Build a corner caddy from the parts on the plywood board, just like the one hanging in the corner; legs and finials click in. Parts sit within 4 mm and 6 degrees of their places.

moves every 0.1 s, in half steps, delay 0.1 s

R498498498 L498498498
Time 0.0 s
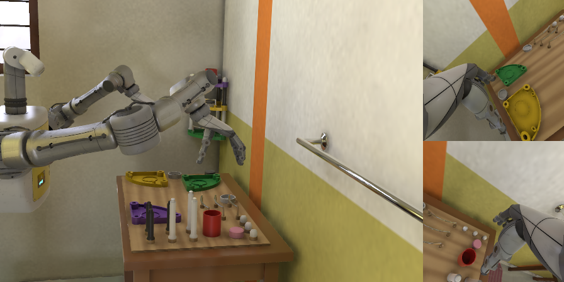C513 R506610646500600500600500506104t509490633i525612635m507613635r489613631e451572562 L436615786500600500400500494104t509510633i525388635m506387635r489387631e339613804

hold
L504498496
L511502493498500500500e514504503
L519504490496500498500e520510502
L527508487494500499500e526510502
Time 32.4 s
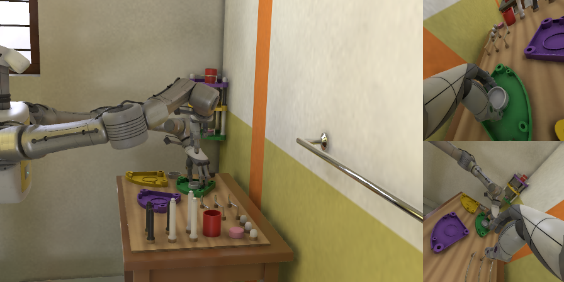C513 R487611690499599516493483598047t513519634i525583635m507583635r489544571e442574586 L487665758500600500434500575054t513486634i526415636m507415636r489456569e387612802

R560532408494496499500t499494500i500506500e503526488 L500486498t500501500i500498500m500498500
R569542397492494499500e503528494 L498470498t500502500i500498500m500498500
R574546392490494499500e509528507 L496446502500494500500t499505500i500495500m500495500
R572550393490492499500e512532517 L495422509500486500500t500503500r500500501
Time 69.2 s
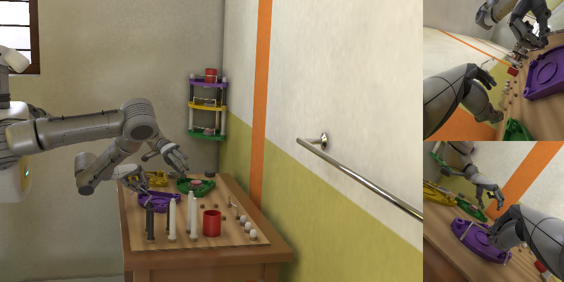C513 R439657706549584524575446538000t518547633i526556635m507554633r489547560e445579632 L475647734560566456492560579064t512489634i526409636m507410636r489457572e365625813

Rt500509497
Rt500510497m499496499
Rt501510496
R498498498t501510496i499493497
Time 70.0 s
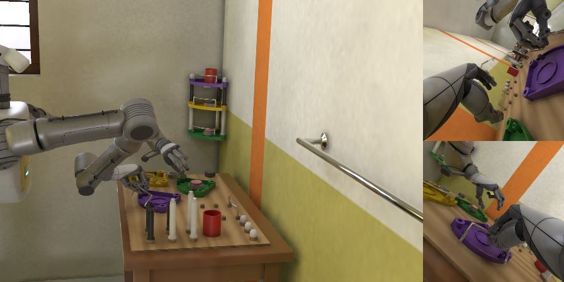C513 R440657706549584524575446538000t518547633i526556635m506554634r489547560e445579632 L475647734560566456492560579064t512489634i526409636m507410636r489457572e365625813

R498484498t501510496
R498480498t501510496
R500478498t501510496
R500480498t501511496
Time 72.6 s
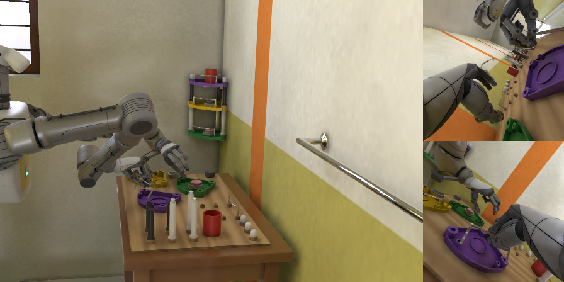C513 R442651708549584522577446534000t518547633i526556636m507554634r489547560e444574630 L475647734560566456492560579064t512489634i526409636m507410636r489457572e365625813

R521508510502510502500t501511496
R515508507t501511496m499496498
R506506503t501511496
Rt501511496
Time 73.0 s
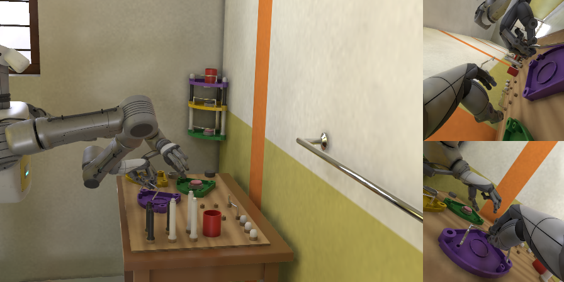C513 R447653710549584521579446529000t518547633i526555636m506553634r489547560e444577632 L475647734560566456492560579064t512489634i526409636m507410636r489457572e365625813

R498500498t501511496m500496498
Rt501511496
Rt501511496
Rt501511496
Rt501511496
Rt501511496
Rt501511496
Rt501511496
Rt501511496
Rt501511496
Rt501511496
Rt501511496
R498502496504502502500t501511496
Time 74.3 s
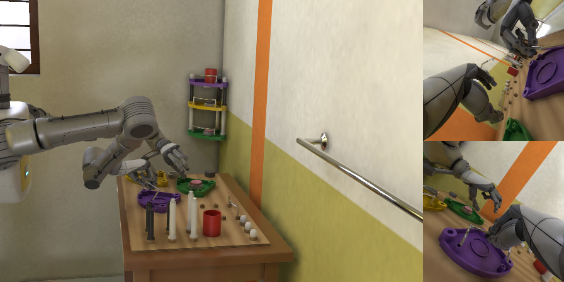C513 R447654711549584521579446529000t518547633i526555636m506553634r489547560e444577633 L475647734560566456492560579064t512489634i526409636m507410636r489457572e365625813

R498506496508504503500t501511496
R500506496508504503500t501511496
R500506498t501511496
R498504498t501511496
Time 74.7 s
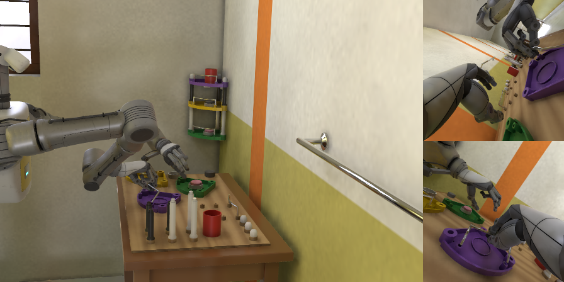C513 R447655710548584524581447525000t518547633i526555636m506553634r489547560e445580632 L475647734560566456492560579064t512489634i526409636m507410636r489457572e365625813

R498504498t501511496
R498502498t501511496
R498502498t501511496
Rt501511496
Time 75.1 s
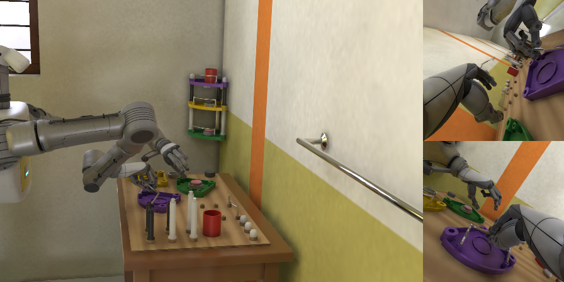C513 R446656710548584524581447525000t518547633i526555636m506553634r489547560e445581632 L475647734560566456492560579064t512489634i526409636m507410636r489457572e365625813

R494500497t501511496
R491500495t501511496
R489498493t501511496
R489498493t501511496e500500500
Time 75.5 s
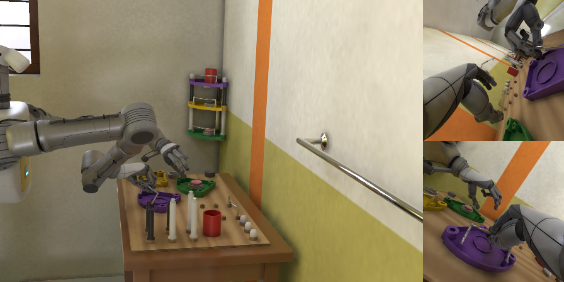C513 R446657710548584524581447525000t518547633i526556636m506553634r489547560e445582632 L475647734560566456492560579064t512489634i526409636m507410636r489457572e365625813

R489498493t501511496e498496504
R489500495t501511496
R489500495t501511496
R489502493t501511496
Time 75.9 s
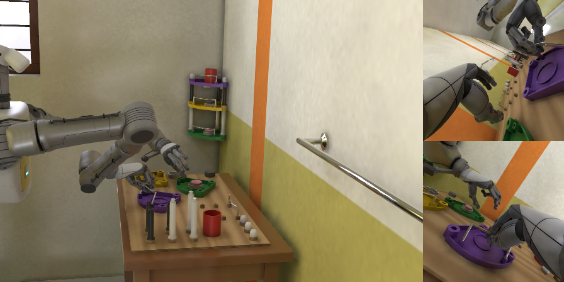C513 R444657709548584524581447525000t518547633i526556636m506553634r489547560e445581633 L475647734560566456492560579064t512489634i526409636m507410636r489457572e365624813

R491500493t501511496
R489500493t501511496
R489500493t501511495
R489502493t501511495m500496498
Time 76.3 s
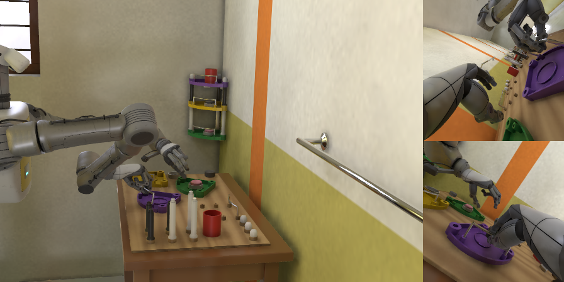C513 R442657708548584524581447525000t518547634i526556636m506553634r489547560e445583633 L475647734560566456492560579064t512489634i526409636m507410636r489457572e365625813

R491502495t501511496
R491504495t501511496
R496506496t501511496
R498508498t501511496
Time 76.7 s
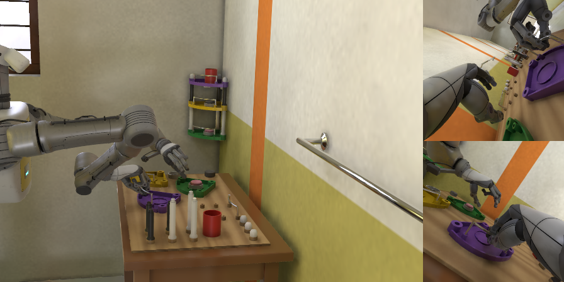C513 R440658707548584524581447525000t518547633i526555636m507553634r489547560e445584634 L475647734560566456492560579064t512489634i526409636m507410636r489457572e365625813

R498510498t501511496
R498510498t501511496
R498506498t501511496e500502502
R498502498t501511496e500496502
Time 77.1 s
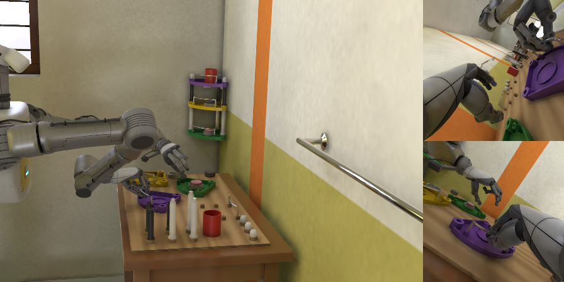C513 R440661707548584523581447525000t518547633i526555636m507553634r489547560e445586634 L475647734560566456492560579064t512489634i526409636m507410636r489457572e365625813

Rt501511496
Rt501511496
Rt501511496
Rt501511496
Rt501511496
Rt501511496
Rt501511496
Rt501511496
Rt500509497i498494498m500498499r500499501 L500492502
Rt499500498i500502499m500505500r500498504 L501482508502500498500
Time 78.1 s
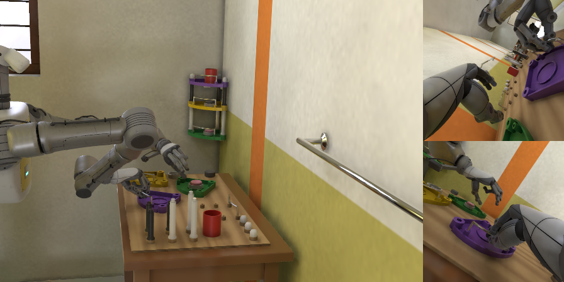C513 R440661707548584524581447525000t518547634i526556636m507553634r489547560e445586635 L475647734560566456492560579064t512489634i526409636m507410636r489457572e365625813

Rt498490500i500509500m500512501r500499507 L505476528504498496500
Rt498486501i500511500m500513501r500498508 L512478559507494493500
Ri499509500m500510501r500498507 L521486592511490489500
L527492616517486484500e481500508
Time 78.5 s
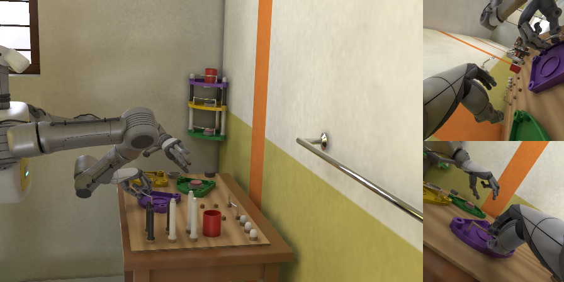C513 R440661707548584524581447525013t516536634i526565635m507565635r489544569e445586635 L477643743564565460492558581064t512489634i526409636m507410636r489457572e364623814

R496492496 L530496626518484482500e483498508
R489480493 L530498628520484482500e486498505
R489458489 L527510618519484484500
R495432488500502500500e498448478 L524524600515486487500
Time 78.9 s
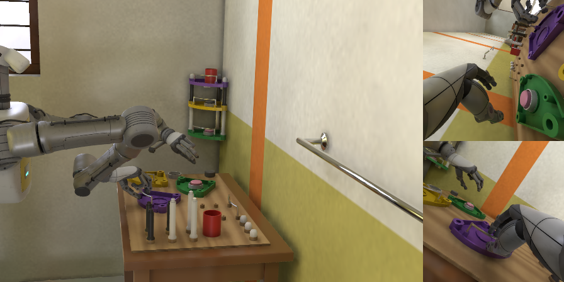C513 R439658707548584524581447525019t516533634i525568635m507568635r489543571e445585634 L484643770575561475490548587064t512489634i526409636m507410636r489457572e359623815

R523420486e496430454 L516536567511490491500
R567422482498504500500e495424426 L507536535508494495500
R604440476496506500500e495438410 L503526510
R626462472496508500500e496458414 L500510500
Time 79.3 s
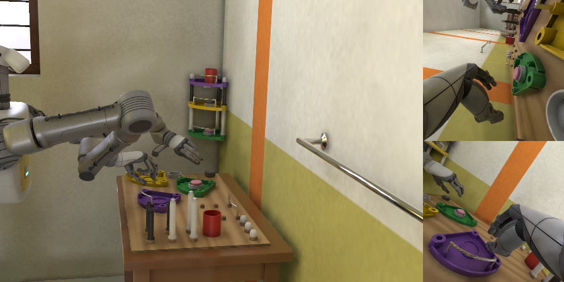C513 R448643704549585522581447524019t516533634i525568635m507568635r489543571e444572625 L487650783580558483488543590064t512489634i526409636m507410636r489457572e359628814

R632482471498508500500e497480428
R634492471498508500500e498494440 L498500498
R634496469496508500500e499504452
R634498469496508500500e499506468
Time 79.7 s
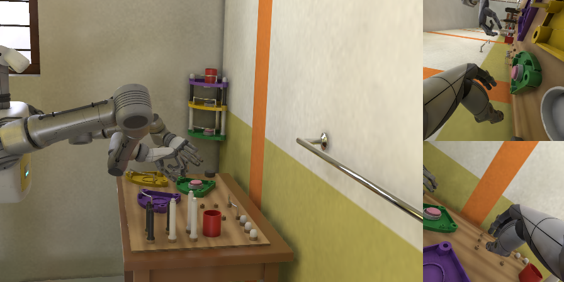C513 R475640699549586516583449521019t516533634i525568635m507568635r489543571e443566610 L487651784580558484487542590064t512489634i526409636m507410636r489457572e359628814

R632500471498508500500e502512480
R632506471498508500500e505520489
R616524473498506500500e510534499
R586546480498504498500
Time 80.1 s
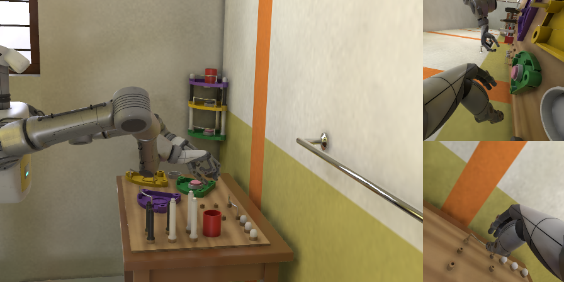C513 R503641693549587511585450517019t516533634i525568635m507568635r489543571e443567605 L487651783580558484487542590064t512489634i526409636m507410636r489457572e359629814

R555554489
R530546495
R514528499
R504512500
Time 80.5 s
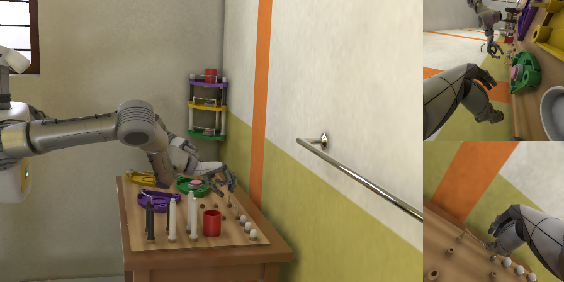C513 R513650691549587510585450517019t516533634i525568635m507568635r489543571e446576606 L487651783580558484487542590064t512489634i526409636m507410636r489457572e359629814

R500504498
hold
hold
hold
R506512501m500499500e503510514
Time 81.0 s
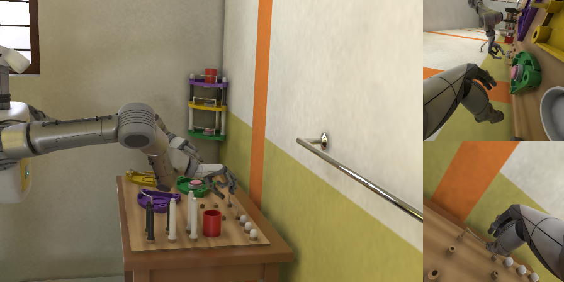C513 R514651691549586510585450517019t516533634i525568635m507568635r489543571e446578606 L487651783580558484487543590064t512489634i526409636m507410636r489457572e359629814

R512524503
R514528503
R512524501
R508516499t500501500
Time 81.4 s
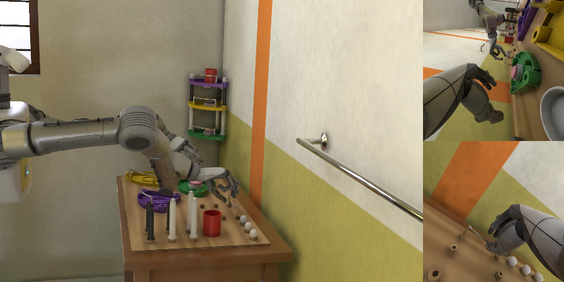C513 R516656692549586510585450517018t516533634i525568635m507567635r489543571e447581608 L487651783580558484487543590064t512489634i526409636m507410636r489457572e359628814

R504508498500502500500
R500502498
L498496498
hold
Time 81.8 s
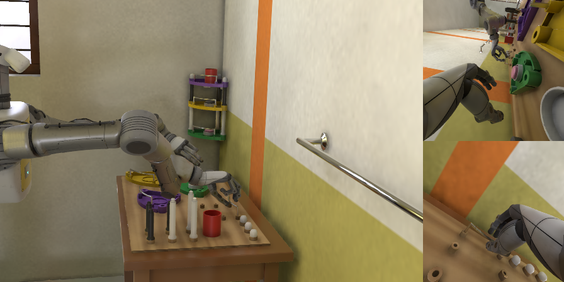C513 R518658692549587509585450516018t516534634i525568635m507567635r489543571e447583609 L487651783580558484487543590064t512489634i526409636m507410636r489457572e359628814

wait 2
Rt501503500i500498500m500497500
R498496500t501505500i500496500m500496500
Rm500496500
Rt501504500i500496500m500496500
Rt501504500i500496500m500496500
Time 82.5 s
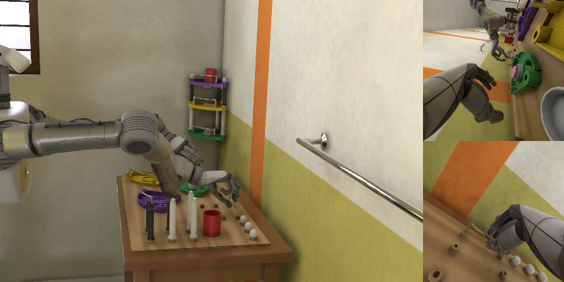C513 R518658692549587509585450516010t516538634i525564635m507564635r489543571e447583609 L487651783580558484487543590064t512489634i526409636m507410636r489457572e359628814

Rt501504500i500496500m500495500
Rt501504500i500495500m500495500
Rt500499500i500495500m500501500
Rt500504499i500499500m500498499
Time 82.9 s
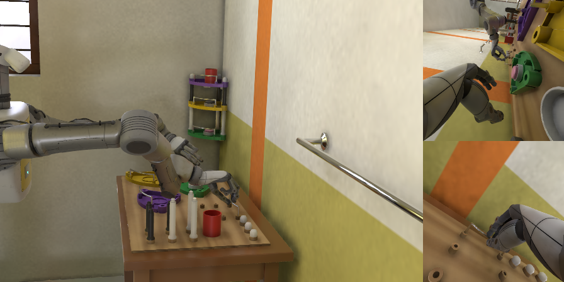C513 R518658692549587509585450516003t517540635i526560636m507560636r489543571e447583609 L487651783580558484487543590064t512489634i526409636m507410636r489457572e359628814

R500498498t501510497i499498499m500496498r500501498
R500494498t502516495i498496498m500493497r500500497
R498490498t502515495i498494497r500500497
R498488498t501515495i499492497m499492497r500500497
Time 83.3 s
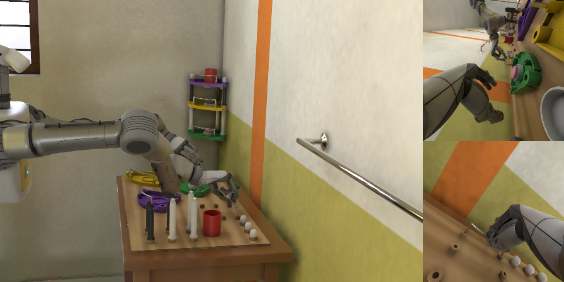C513 R518658692549587509585450516001t517542634i525560636m507560635r489544570e447583609 L487651783580558484487543590064t512489634i526409636m507410636r489457572e359628814

R498486498t501514495m499492496r500500497
R498486498t501515494i499493497r500500497
R498484498t501515494r500501497e498490504
R500478498t501515495r500501497e498488502
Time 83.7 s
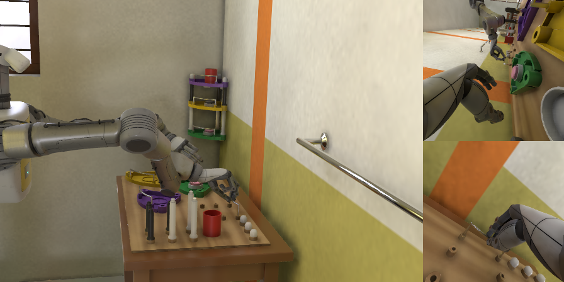C513 R518656693549587509585450516001t517542634i526559635m507559635r489544566e447582609 L487651783580558484487543590064t512489634i526409636m507410636r489457572e359628814

R498470500t501515495r500501497e496480500
R492456505500498500500t501515495m499493497r500501497e494472501
R484442518500496500500t501515495e492464505
R466438539500494500500t501515495r500501499e492460521
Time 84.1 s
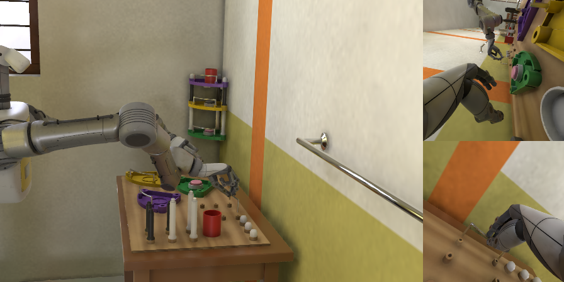C513 R517650693549586510585450517001t517542634i526559635m507559635r489545562e446577609 L487651783580558484487543590064t512489634i526409636m507410636r489457572e359629814

R448444563500492500500t501515495r500501499e492462539
R437464578500490500500t501515495e493476553
R436480582500490500500t501515495e496490559
R434492585500490500500t501515495m499492496e496498563
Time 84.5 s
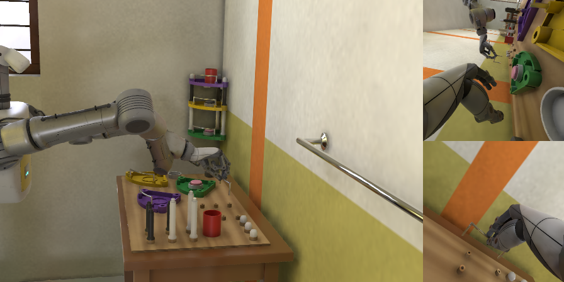C513 R508639705549586512584450521001t517542634i526559635m507559635r489546560e444569615 L487651783580558484487543590064t512489634i526409636m507410636r489457572e359629814

R432496585500490500500t501515495e494502567
R432498585500488500500t501515495e492504567
R432498585500488500500t501515495e490506567
R432498585500490500500t501515495e489508569
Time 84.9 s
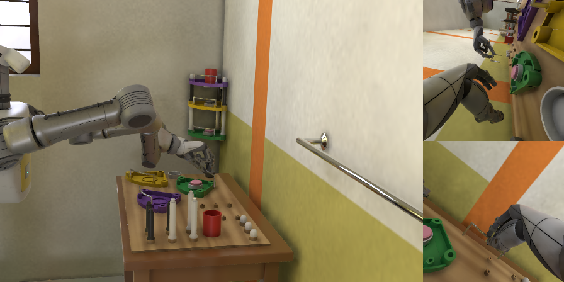C513 R494639723548587516582450528001t517542635i526559635m506559635r489546560e443568628 L487651783580558484487543590064t512489634i526409636m507410636r489457572e359628814

R432502585502490500500t501515495e485510572
R434506583502490500500t501515495e483514572
R437516578500490500500t501515495e483524572
R450530561500492500500t501515495e486534564
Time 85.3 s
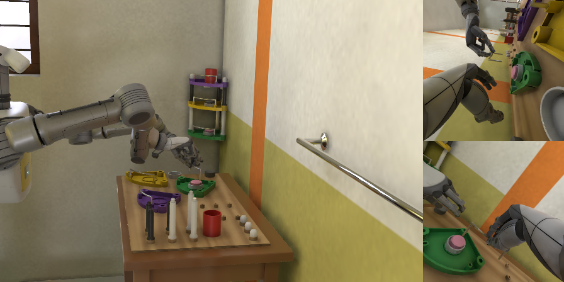C513 R480640742546587519580450533000t517542635i526559635m506559635r489546560e440570642 L487651783580558484487543590064t512489634i526409636m507410636r489457572e359628814

R464544544t501515495e490540547
R482542520502498500500t501515495
R492530505t501515495
R498514498t501515494
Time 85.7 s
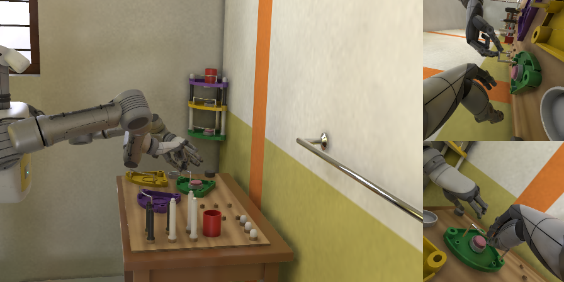C513 R473648752545587521579450536000t517542635i526559635m506558635r489546560e437576652 L487651783580558484487543590064t512489634i526409636m507410636r489457572e359628814

R498506498t501510496i499495499m500497499
Rt501510496
Rt500509496
Rt501510496
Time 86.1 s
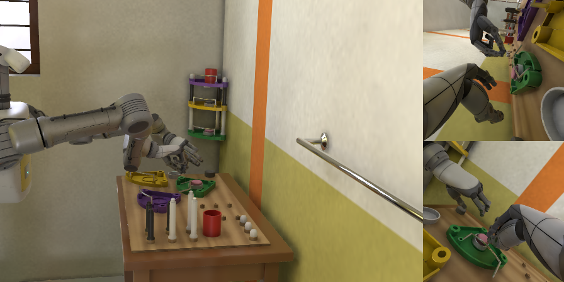C513 R472650752545587521579450536000t518548633i526557635m506554633r489546560e438578652 L487651783580558484487543590064t512489634i526409636m507410636r489457572e359628814

Rt501510496m500497499
Rt501510496
Rt500502499i499498499m500501500r500501498
Rt499500500i500499500m500502501r500500501
Rr500499503
Rr500498504
Rr500499503
Rr500499502
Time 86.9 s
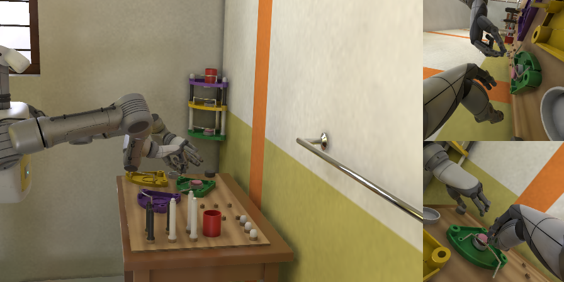C513 R472650752545587521579450536000t518546634i526557635m506555634r489545562e438578652 L487651783580558484487543590064t512489634i526409636m507410636r489457572e359628814

R500500496500502498500t499499500i500502500m500503500r500499503
R502504498502506498500t499492500i501507500m501508500r500499505
R502508498502512496500t498489501i501511501m501511501r500499506
R504508500503520492500t498490501i500508500m500509501r500499505
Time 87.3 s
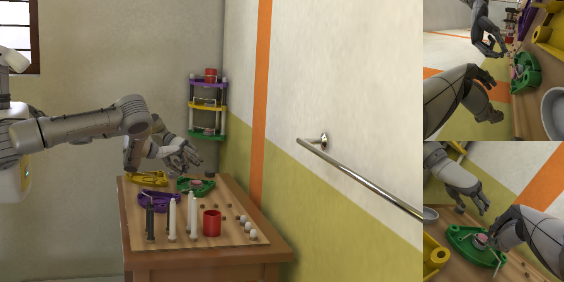C513 R473651752547586521579449534004t517541634i526562635m507561634r489544568e438579653 L487651783580558484487543590064t512489634i526409636m507410636r489457572e359628814

R504510502503526490500i499504500e480526546
R506512501503530488500r500500501
R506514501503532486500
R506514499503532486500
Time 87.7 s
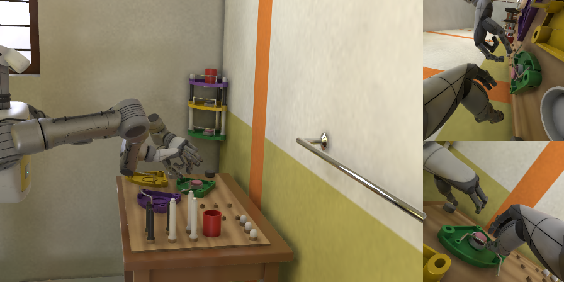C513 R475653752556582513580443518018t516534635i526568635m507568635r489543571e434584661 L487651783580558484487543590064t512489634i526409636m507410636r489457572e359628814

R504512500501528488500
R504510500501524490500
R504510500499516492500e486544523
R506510497e497544508
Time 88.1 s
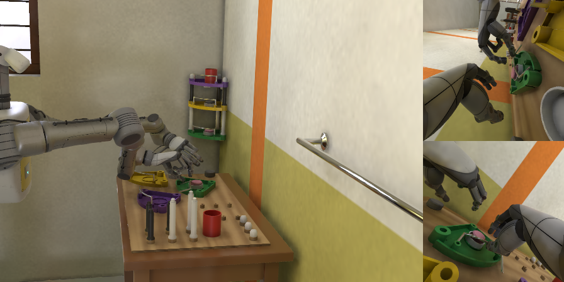C513 R477656752563577502577437502018t516534635i526568635m506568635r489543571e429592670 L487651783580558484487543590064t512489634i526409636m507410636r489457572e359628814

R510510497500502498500e502540498
R512512497e502536498
R512514497e500530500
R510514499e500530496
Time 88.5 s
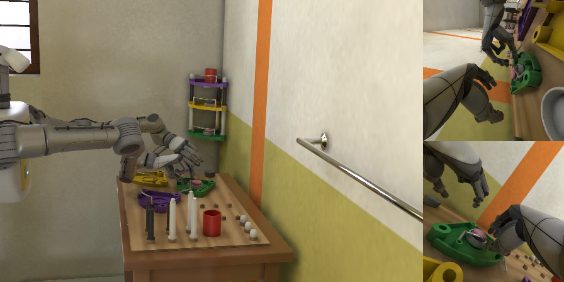C513 R479659752564577501577436501018t516533635i526568635m506568635r489543571e429599670 L487651783580558484487542590064t512489634i526409636m507410636r489457572e359628814

R508510499e500530496
R506506497e500528498
R504502496e500522498
Re500520498
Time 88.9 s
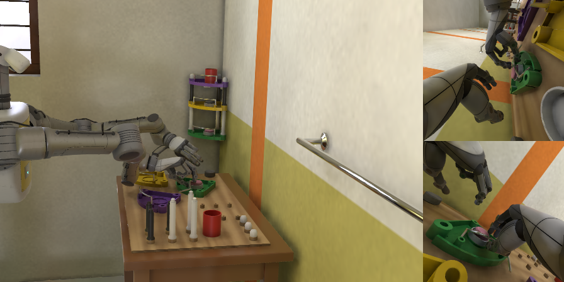C513 R481661752564577501577436501018t516534635i526568635m506568635r489543571e430604669 L487651783580558484487543590064t512489634i526409636m507410636r489457572e359628814

R500500498e500522496
Re500524496
hold
hold
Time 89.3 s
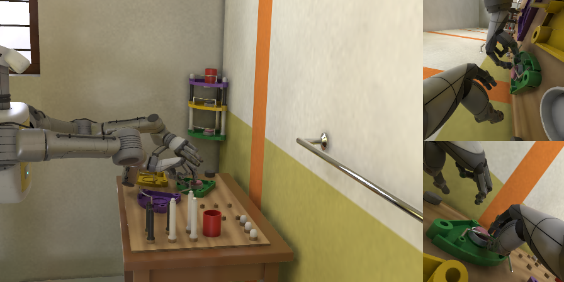C513 R481661752564577501577436501018t516534635i526568635m506568635r489543571e430608667 L487651783580558484487543590064t512489634i526409636m507410636r489457572e359629814

hold
Rt501503500i500498500m500498500
Rt501506500i500495500m500495500
R498496496t501506500i500495500m500495500
Rt501506500i500494500m500495500
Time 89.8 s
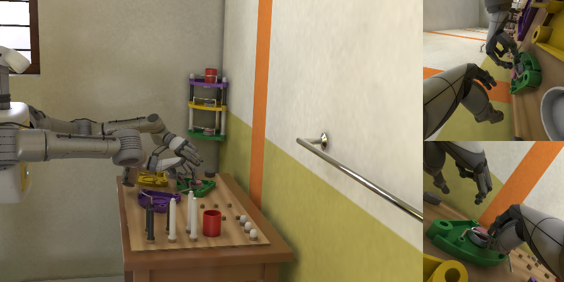C513 R481661752564577501577436501011t516537635i526564636m506565636r489543571e430608667 L487651783580558484487543590064t512489634i526409636m507410636r489457572e359628814

Rt501506500i500494500m500495500
Rt501506500i500494500m500495500
Rt500501500i500497500m500494500
Rt501505498i499497499m500498499
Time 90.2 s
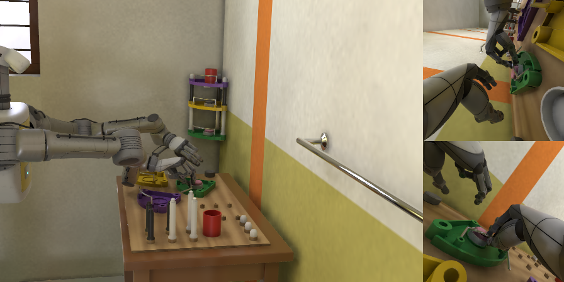C513 R481661752564576501576436501002t517541636i526559636m507560636r489543571e431608667 L487651783580558484487543590064t512489634i526409636m507410636r489457572e359628814

Rt501512495i498495497m500497497r500501498
Rt502517494i498493497m500496497r500500497
Rt501513495i498493497m500495497r500500497
Rt501510497r500500497
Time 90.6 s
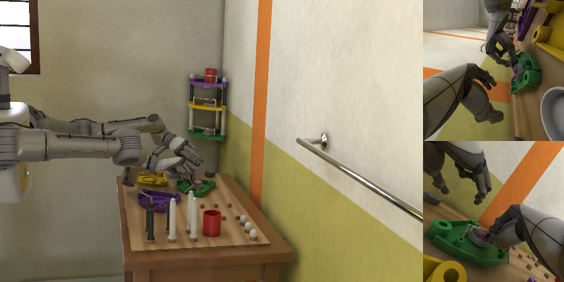C513 R481661752564576501576436501000t518548633i525558635m507557634r489544569e431608667 L487651783580558484487543590064t512489634i526409636m507410636r489457572e359628814

Rt500509496r500500497
R500496498t500509496r500500497
R500494498t500510496r500501497
R498490498t500510497r500501497
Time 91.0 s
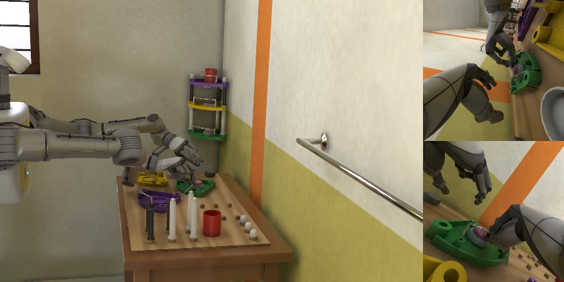C513 R481661752564576501576436501000t518548633i525558635m507556634r489544565e431608667 L487651783580558484487543590064t512489634i526409636m507410636r489457572e359628814

R498486498t500510497r500501497
R498482498t500510496r500501497
R498480496t501510496i499493498
R498476496t501510496r500501499
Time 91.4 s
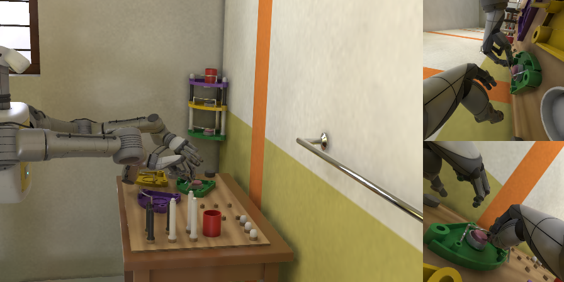C513 R481658752564577501577436501000t518549633i525558635m507556634r489545561e431607667 L487651783580558484487543590064t512489634i526409636m507410636r489457572e359628814

R498472498t500510496i499492497r500501499
R498466498500494502500t501510496m499496498
R496464496501486506500t501510496
R493468493501480508500t501510496e525466467
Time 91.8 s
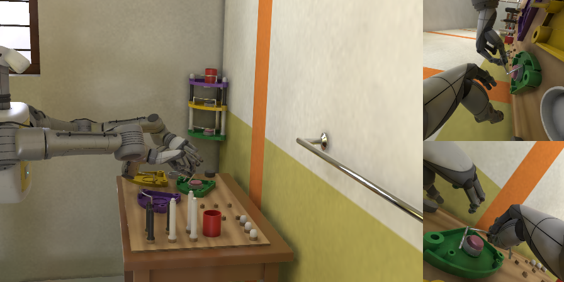C513 R481653752564577503577436504000t518549633i526557635m506556634r489546560e432604665 L487651784580558484487543590064t512489634i526409636m507410636r489457572e359628814

R487478493499476510500t501510496e525466465
R484484496499474510500t501510496m500497499e522470462
R482488496499474510500t501510496
R482494496497474510500t501510496
